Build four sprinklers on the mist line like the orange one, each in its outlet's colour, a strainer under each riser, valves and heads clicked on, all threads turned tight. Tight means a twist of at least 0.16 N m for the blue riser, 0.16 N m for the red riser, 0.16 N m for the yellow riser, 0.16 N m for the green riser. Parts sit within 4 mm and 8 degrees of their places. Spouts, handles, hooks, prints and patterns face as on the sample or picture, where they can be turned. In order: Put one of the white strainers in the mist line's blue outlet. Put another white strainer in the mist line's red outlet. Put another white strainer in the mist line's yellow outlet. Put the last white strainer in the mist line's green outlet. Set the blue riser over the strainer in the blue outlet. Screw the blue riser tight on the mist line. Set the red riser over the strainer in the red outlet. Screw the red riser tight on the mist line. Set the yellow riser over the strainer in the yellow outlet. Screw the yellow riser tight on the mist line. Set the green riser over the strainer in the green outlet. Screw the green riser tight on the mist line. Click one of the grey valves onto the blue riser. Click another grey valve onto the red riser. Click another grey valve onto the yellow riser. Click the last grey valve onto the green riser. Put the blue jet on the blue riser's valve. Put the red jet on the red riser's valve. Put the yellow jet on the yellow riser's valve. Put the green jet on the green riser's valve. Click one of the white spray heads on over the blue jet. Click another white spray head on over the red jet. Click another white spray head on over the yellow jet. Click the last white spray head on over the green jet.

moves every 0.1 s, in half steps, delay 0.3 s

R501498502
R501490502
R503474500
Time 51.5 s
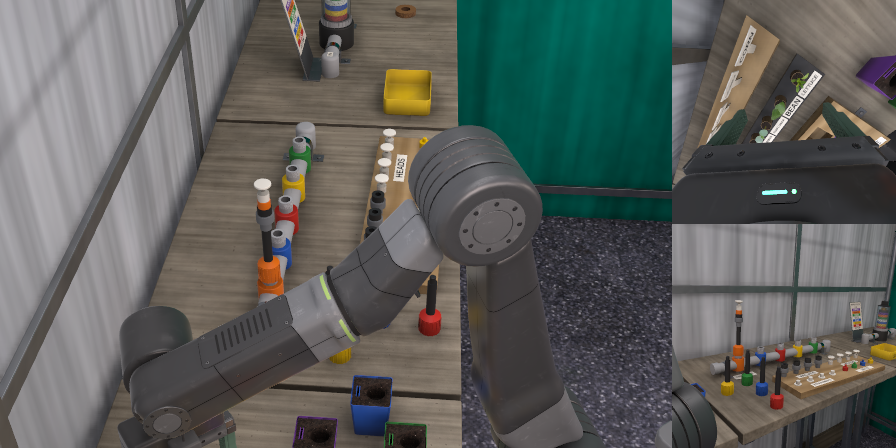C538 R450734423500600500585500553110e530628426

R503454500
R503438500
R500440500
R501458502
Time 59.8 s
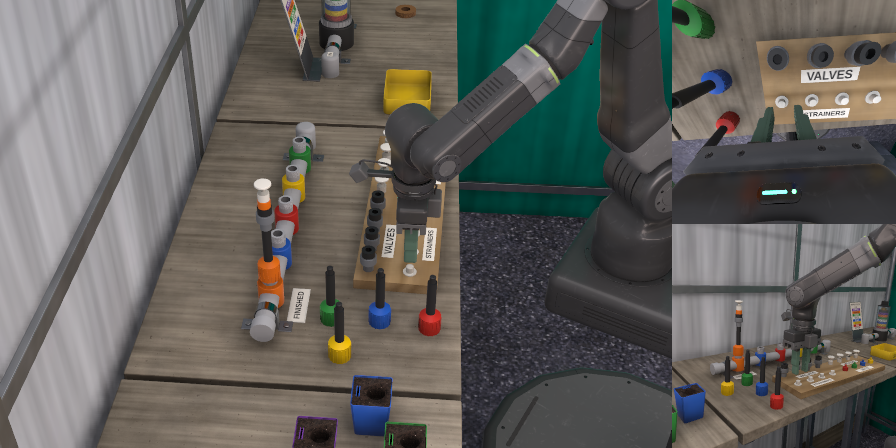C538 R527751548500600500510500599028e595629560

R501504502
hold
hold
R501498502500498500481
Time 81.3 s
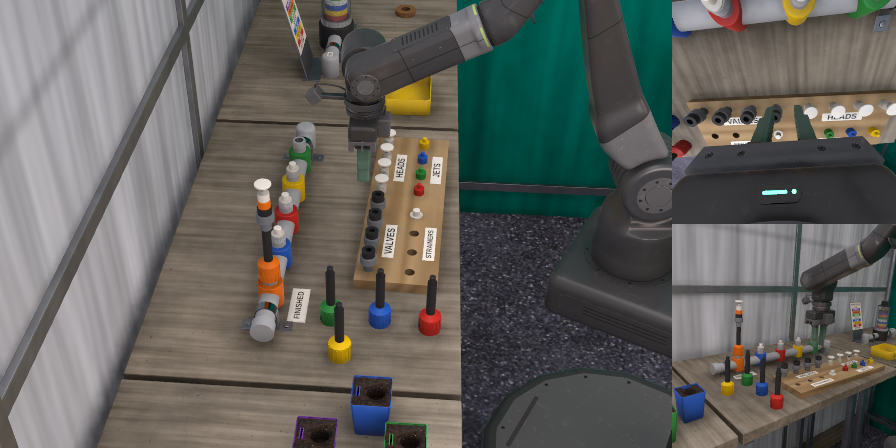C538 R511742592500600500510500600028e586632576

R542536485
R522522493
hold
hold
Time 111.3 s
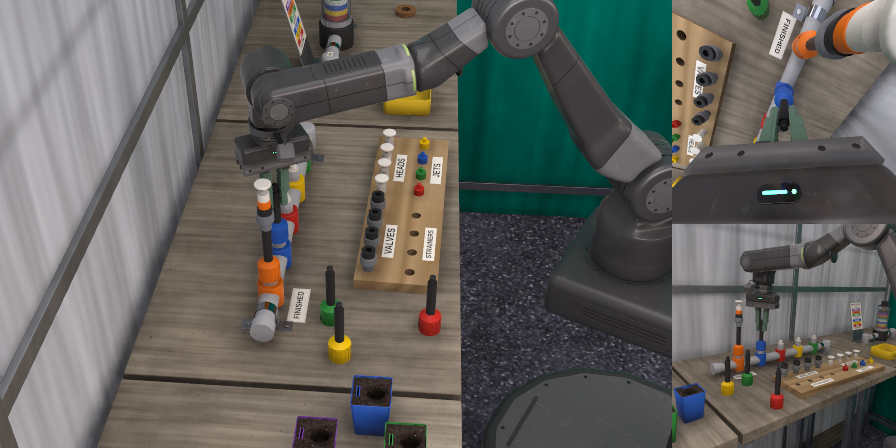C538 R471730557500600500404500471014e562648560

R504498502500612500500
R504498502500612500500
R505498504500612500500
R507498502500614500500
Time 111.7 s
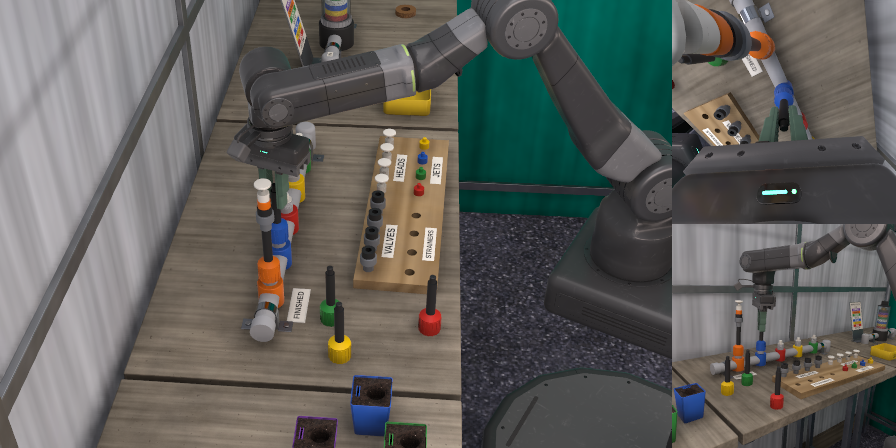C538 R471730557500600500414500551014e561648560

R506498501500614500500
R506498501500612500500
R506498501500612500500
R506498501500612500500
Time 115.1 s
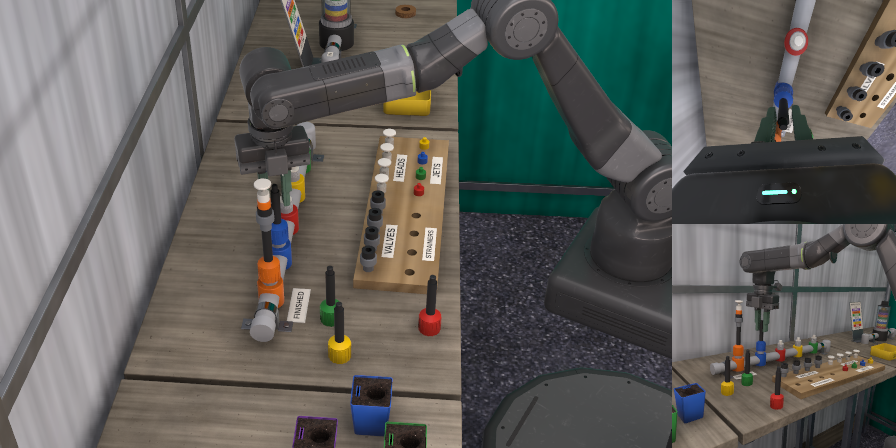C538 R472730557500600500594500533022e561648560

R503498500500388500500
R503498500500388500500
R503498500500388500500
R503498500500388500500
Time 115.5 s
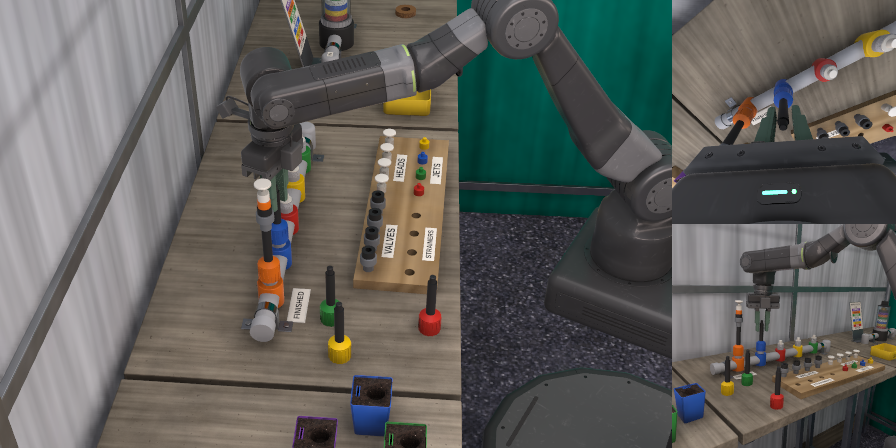C538 R471730557500600500538500592022e561648560

R503498500500388500500
R503498500500388500500
R503498500500388500500
R503498500500388500500
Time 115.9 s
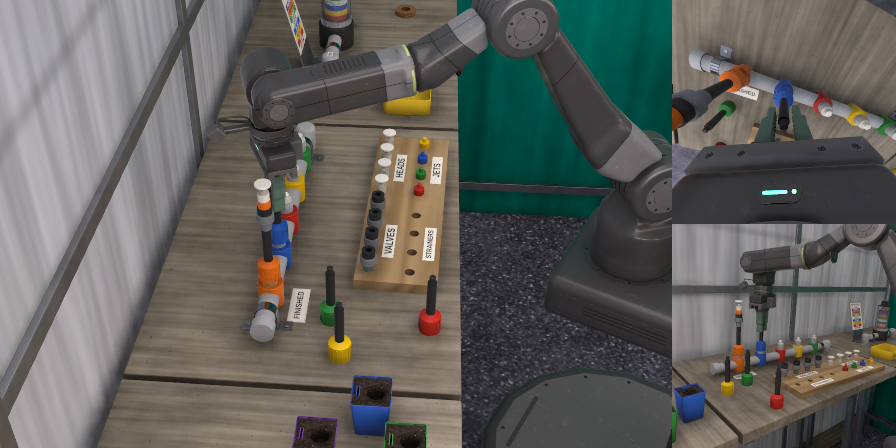C538 R471730557500600500457500590022e561648560

R503498500500388500500
R503498500500388500500
R503498500500388500500
R503498500500388500500
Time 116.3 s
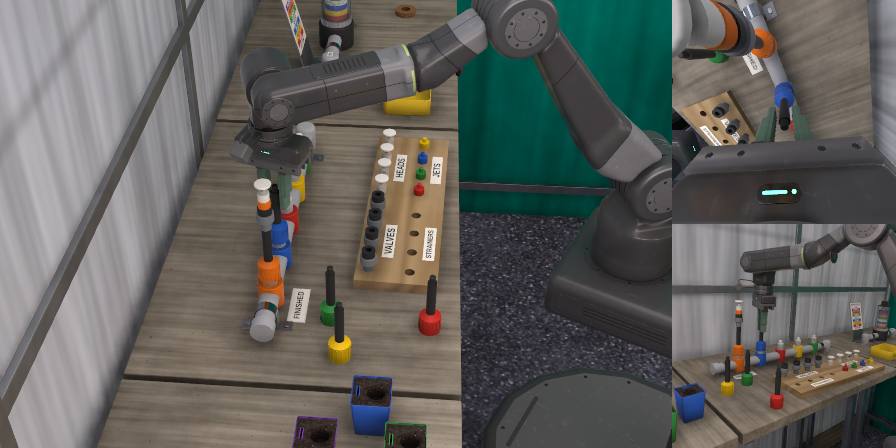C538 R472730557500600500404500529022e561648560

R503498500500388500500
R503498500500388500500
R503498500498388501500
R503498500498388501500
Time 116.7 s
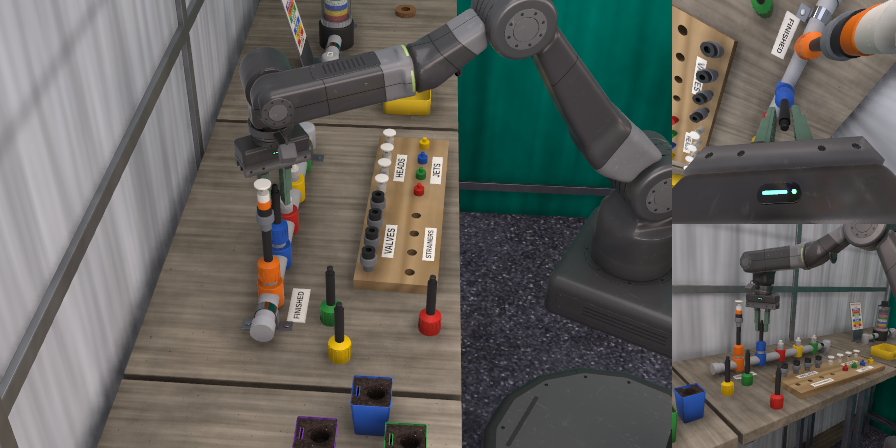C538 R472730557500600500414500448022e561648560

R502496503500414500500
R503496500500458500500
R503498500
hold
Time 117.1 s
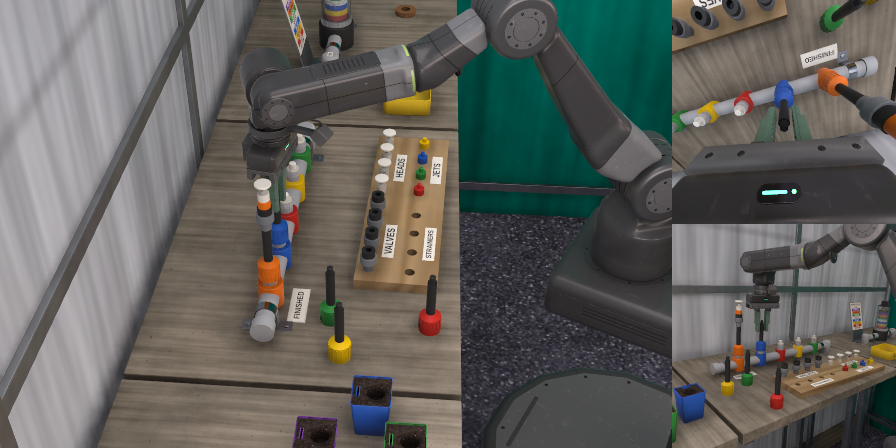C538 R472730557500600500481500402022e561648560

hold
R503498500501500502486
hold
hold
hold
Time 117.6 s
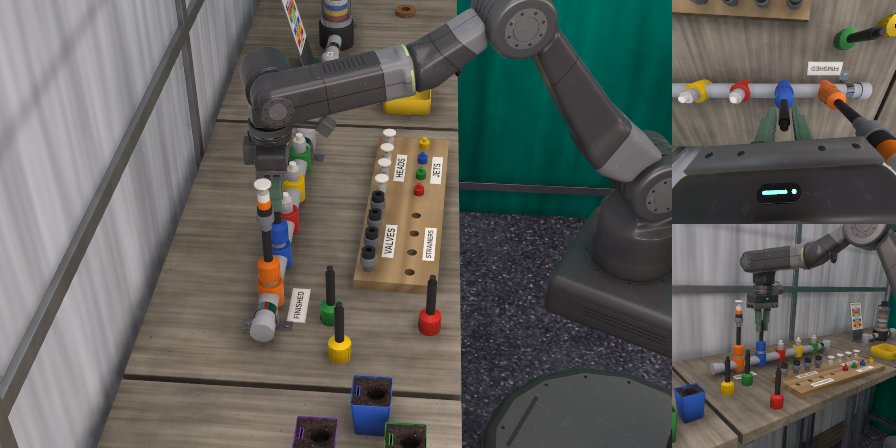C538 R472730557500600500500500400022e561648561

hold
hold
R503498500500524500500
R503498500500568500500
R503498500500598500500
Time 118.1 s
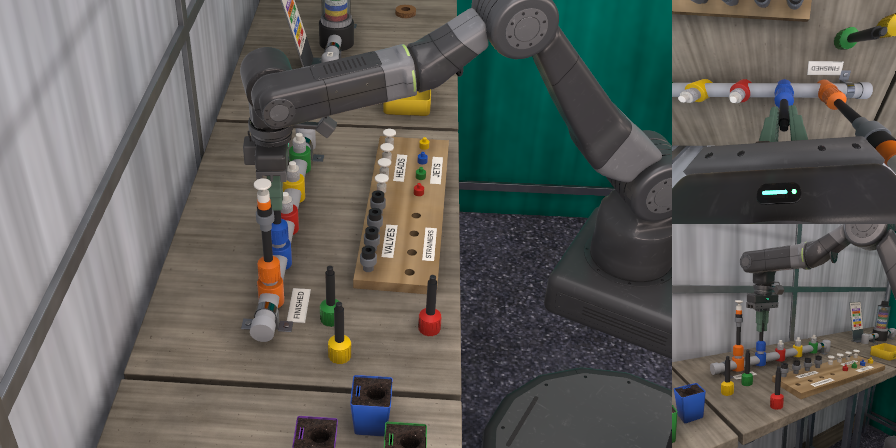C538 R472730557500600500500500400014e561648560

R501498502500606500500
R501498502500608500500
R502498503500608500500
R504498502500608500500
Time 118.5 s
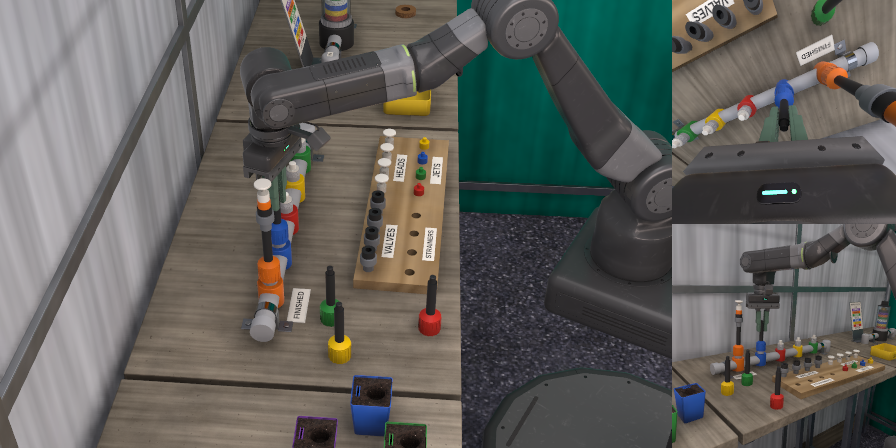C538 R472730557500600500450500414014e561648560

R504498502500608500500
R504498502500608500500
R504498502500608500500
R504498502500608500500
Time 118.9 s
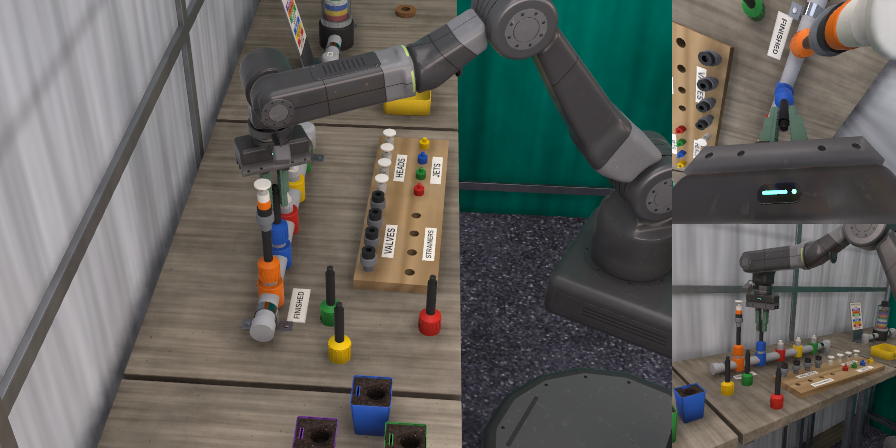C538 R471730557500600500403500476014e561648560

R505498504500608500500
R505498504500608500500
R505498504500610500500
R507498502500610500500
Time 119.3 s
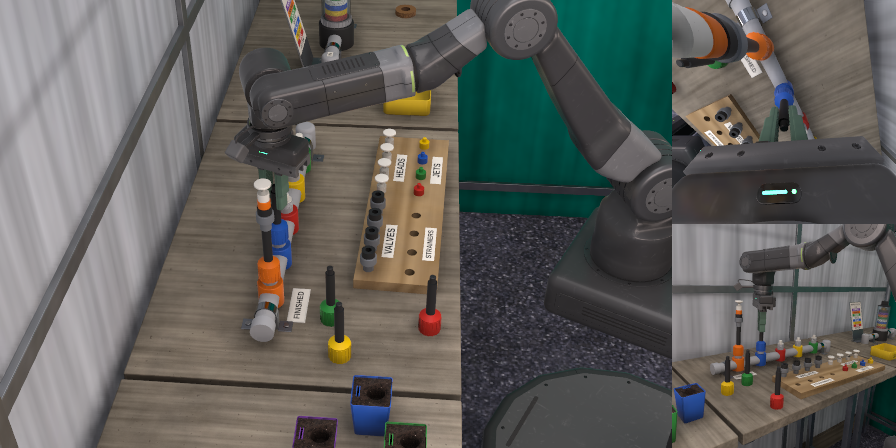C538 R471730557500600500416500554014e561648560

R507498502500608500500
R507498502500608500500
R506498501500608500500
R506498501500608500500
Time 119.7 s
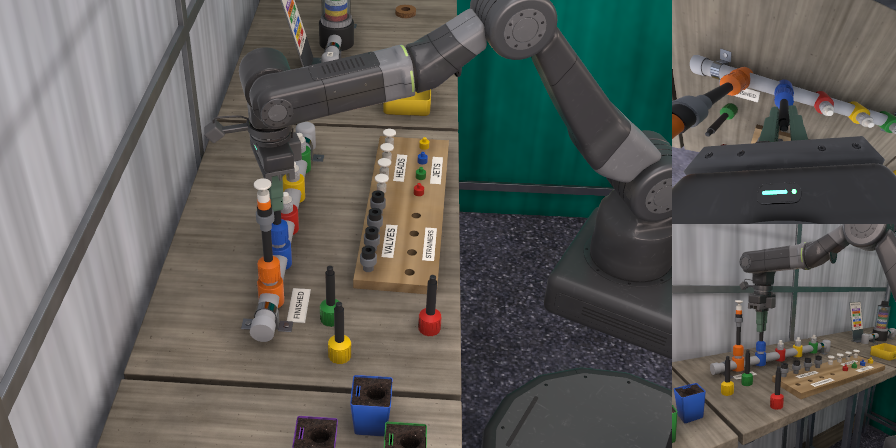C538 R471731557500600500481500598014e561648560

R506498501500608500500
R504498502500600500500
R502498503500586500500
R502498503500560500500
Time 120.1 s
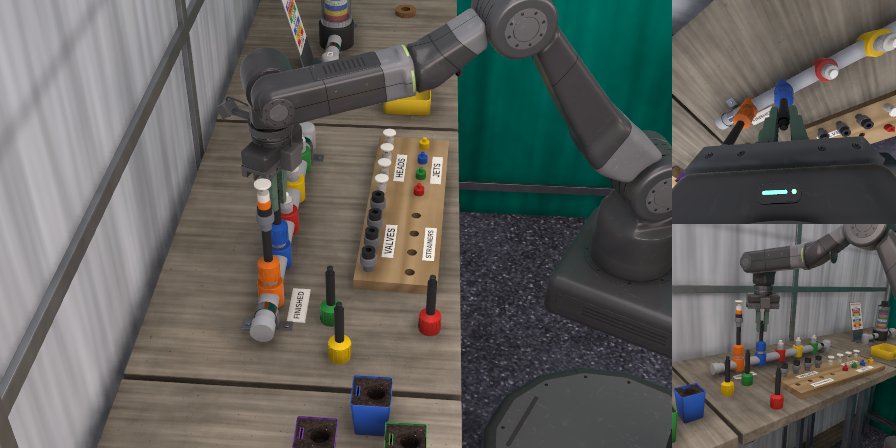C538 R471731557500600500557500582014e561648560

R504498502500528500500
R504498502
hold
hold
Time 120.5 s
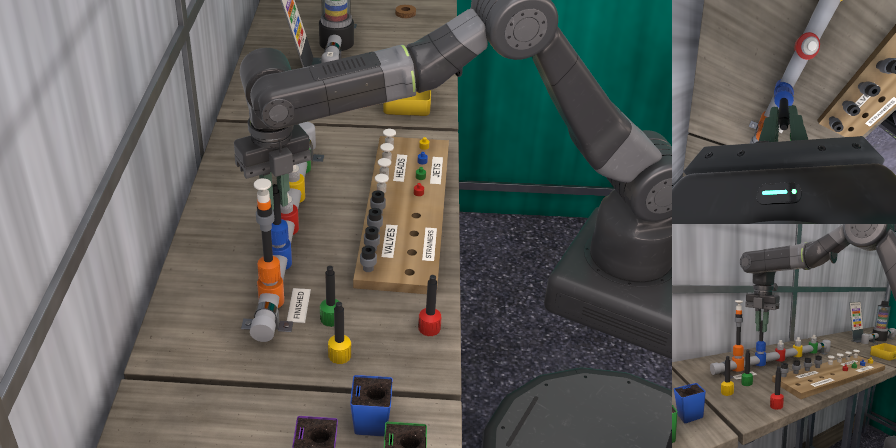C538 R471731557500600500591500542014e561648560

R504498502500500500516
hold
hold
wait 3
R503488500
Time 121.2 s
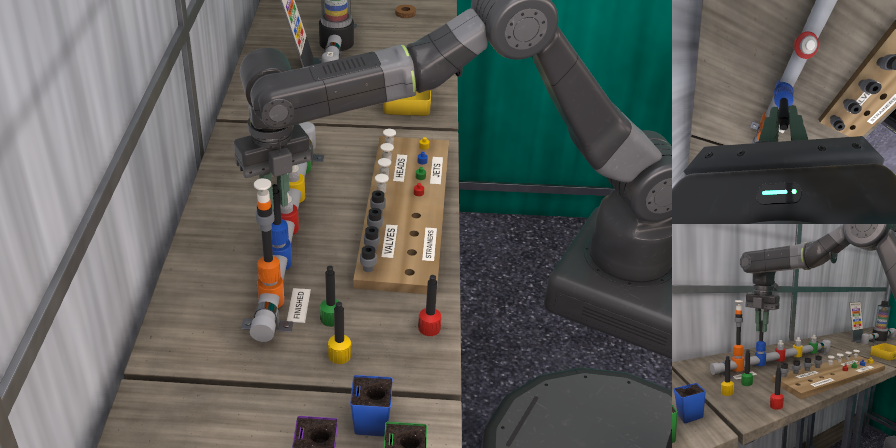C538 R472731557500600500591500542024e561648560

R503468500
R503442500500496500500
R504418499500488500500
R518414491500480500500
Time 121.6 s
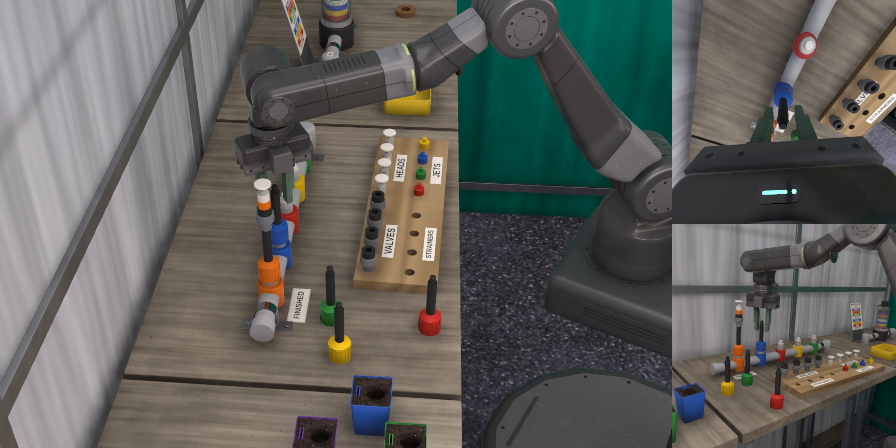C538 R472729557500600500591500541030e561648561

R544428476500472500500
R566458462500466500500
R580496453500466500500
R585522450500466500500
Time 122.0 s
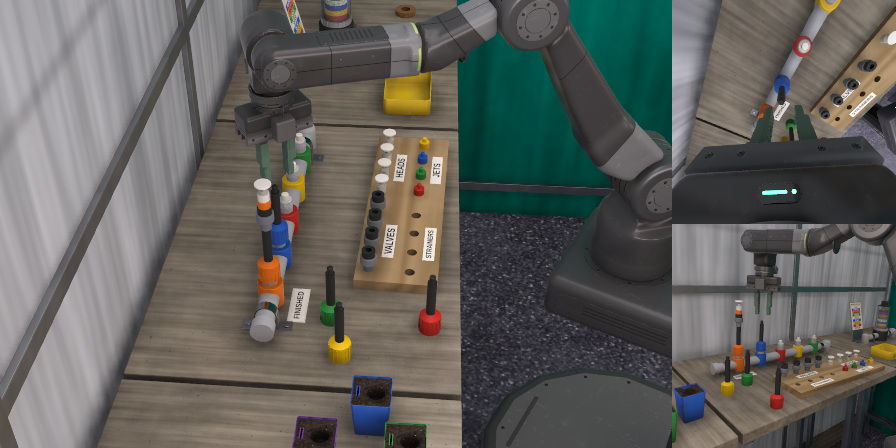C538 R474713556500600500586500551030e565645561

R587532448500466500500
R588534450500466500500
R586536451500466500500
R583538451499466498500
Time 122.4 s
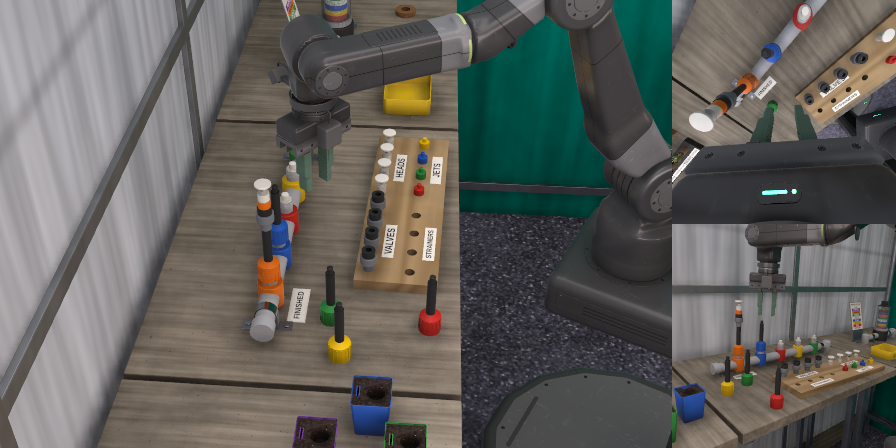C538 R491713545500600500570500571030e579637559

R583540451499466498500
R583538451500466500500
R583536451500466500500
R580536453500466500500
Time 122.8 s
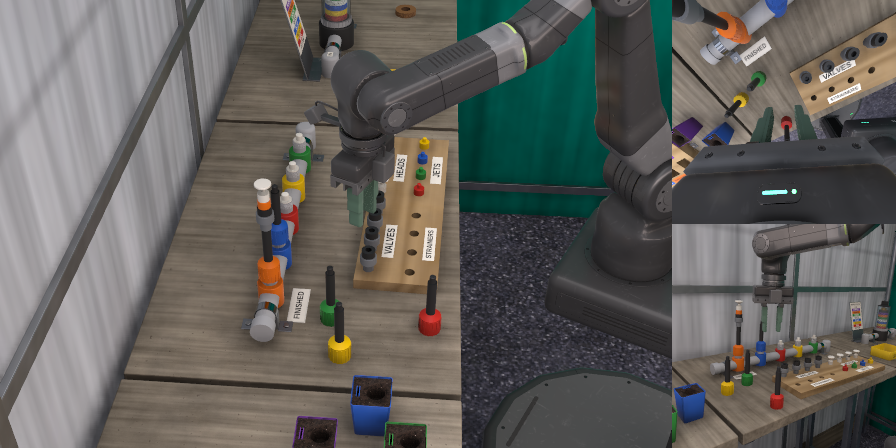C538 R509722534500600500549500587030e591631557

R571534458499466498500
R557528466499470498500
R540518477500476500500
R524508489500484500500
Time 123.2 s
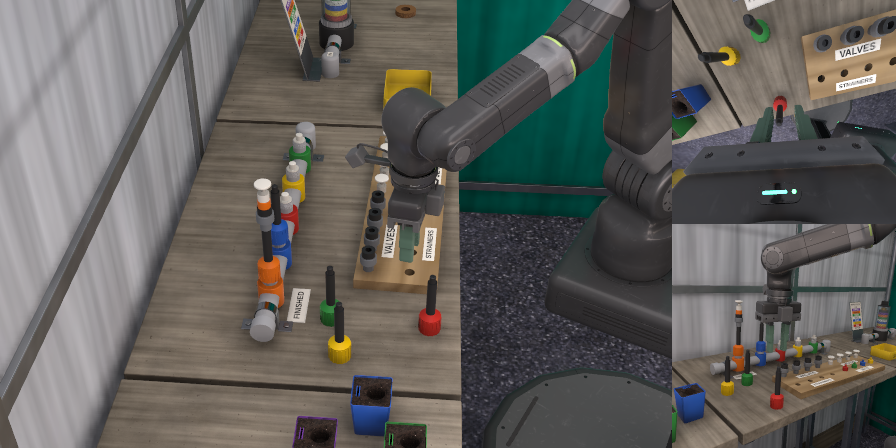C538 R526730523500600501525500597030e601628556

R510502497
R501500502
hold
hold
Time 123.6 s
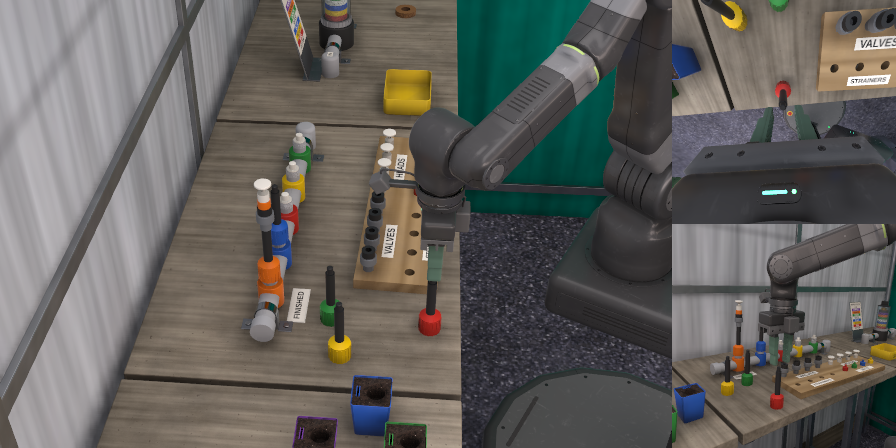C538 R534734519500600501510499600030e604628555

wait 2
R498500501
hold
R500500503
hold
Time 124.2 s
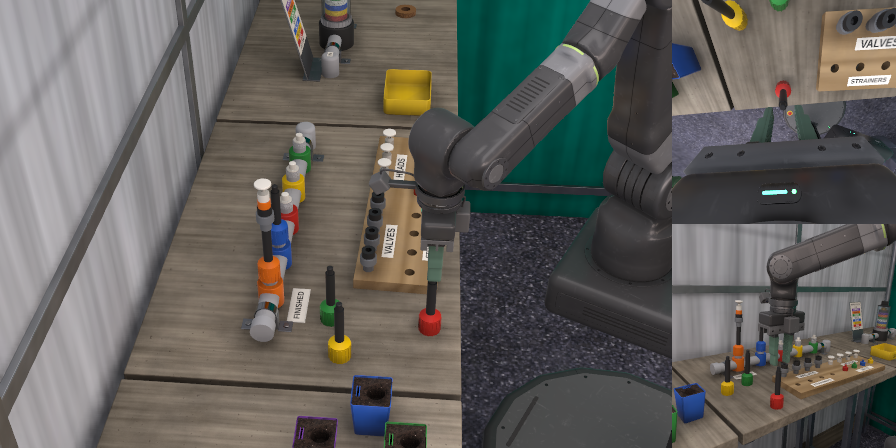C538 R533734519500600500510500600030e604628555

hold
R501524502
R500548500
R500554500
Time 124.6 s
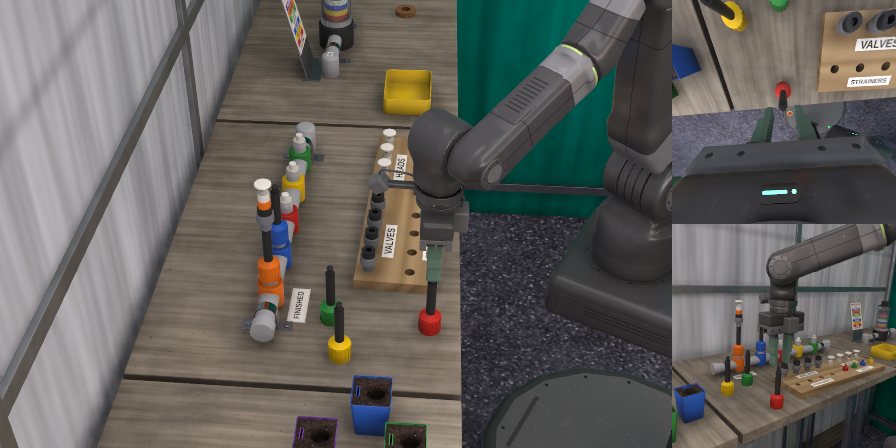C538 R533734519500600500510500600030e604628555

R501546502
R501526502
R501508502
hold
